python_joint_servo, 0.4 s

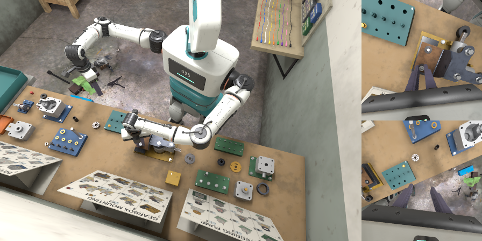R joints 91 75 -73 107 96 -108 45, 399 -400 212, 0 0 -100, -22 -98 0, 60. L joints 87 0 -93 73 87 -86 -60, 466 -59 71, 0 0 -100, -73 68 0, 16. Torso joints 396. Base. Camera 674 333 1090, -39 -26 -88, -59 81 2
right.servo_j([1.592, 1.311, -1.268, 1.859, 1.672, -1.881, 0.784])
right.gripper.move(0.060)
left.servo_j([1.511, -0.002, -1.621, 1.271, 1.527, -1.507, -1.041])
left.gripper.move(0.016)
torso.move(0.396)
base.move(0.000, 0.000, 0.000)

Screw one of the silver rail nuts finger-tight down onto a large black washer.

right.servo_j([1.590, 1.313, -1.269, 1.861, 1.671, -1.877, 0.783])
left.servo_j([1.510, -0.004, -1.626, 1.273, 1.525, -1.502, -1.978])
left.gripper.move(0.000)
torso.move(0.397)
